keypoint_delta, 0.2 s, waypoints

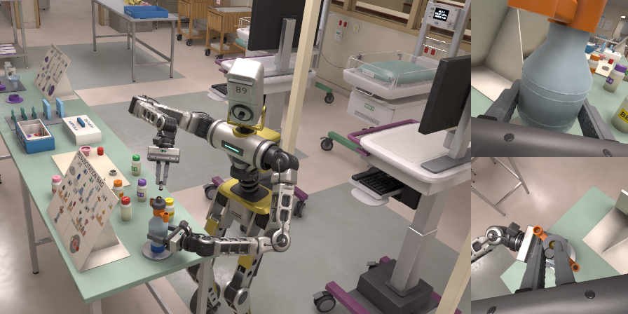R -181 859 1402, 1 80 -60, -100 0 -1, 13. L -190 1065 1385, -89 8 45, 45 0 89, 70. Base. Camera 1159, 5 46 88, 100 -10 0

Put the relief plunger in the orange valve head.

R514508484496498498520498497 L500500500496500491504500509 B500500500
